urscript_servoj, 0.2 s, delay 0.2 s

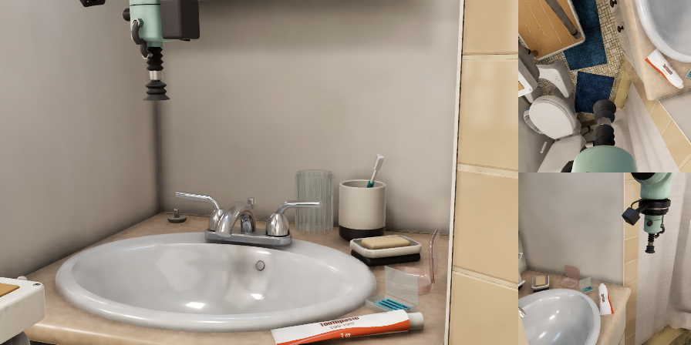R joints -84 20 1 117 -1 41 92, 371 395 294, 0 3 -100, 12 99 3, 40. Camera 654 -124 324, -33 93 -17, 94 33 -1
servoj([-1.4597, 0.3495, 0.0233, 2.0454, -0.0111, 0.7210, 1.6094])
rq_move(0)

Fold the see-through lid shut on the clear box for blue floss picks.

servoj([-1.4299, 0.5680, -0.0319, 1.8515, 0.0246, 0.6220, 1.7644])
